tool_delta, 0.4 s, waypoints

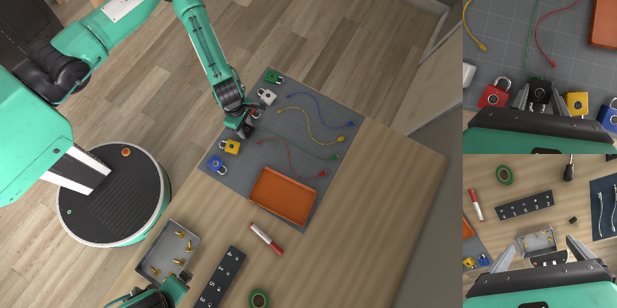R -137 701 -111, 0 100 0, -61 0 -79, 108. L 52 909 399, 30 94 -17, -48 0 -88, 44. Camera 927, 0 95 32, 100 0 0

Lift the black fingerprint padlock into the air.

R495454512519503504483 L534508463491502517487
